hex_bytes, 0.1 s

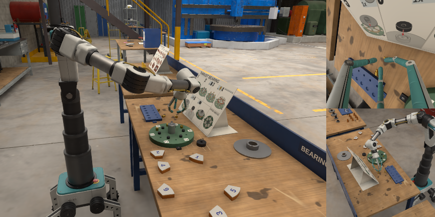R 82 562 1390, -14 86 50, 1 51 -86, 26, tips 0 -20 200, 17 9 199, -16 9 199. Base. Camera 1434, 1 37 93, 100 -1 0

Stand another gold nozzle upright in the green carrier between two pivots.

8198238049027F377FD87800800800800800800800800800800800800
